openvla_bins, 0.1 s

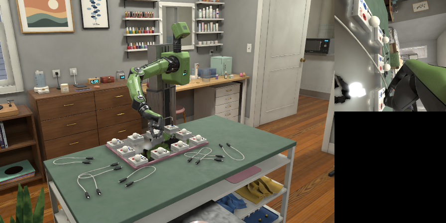R -54 118 1329, -2 86 -50, 97 -12 -23, 2, tips 15 34 124, 16 57 125, 7 44 66, -10 42 59. Base. Camera 1415, -2 -96 -29

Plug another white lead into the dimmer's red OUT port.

136 123 126 128 133 117 0 128 128 128 128 128 128 128 128 128 128 128 128 128 128 128
